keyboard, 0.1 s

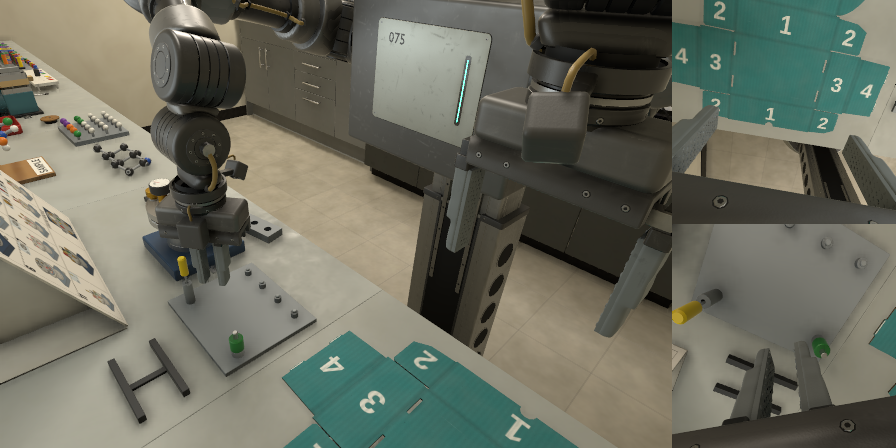R -169 395 481, 0 100 0, 99 0 -15, 20. L 147 193 247, 0 100 0, -65 0 76, 110. Base. Camera 517, 1 53 85, 100 -3 0

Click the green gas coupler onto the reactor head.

R> d10 f10 s14 q1
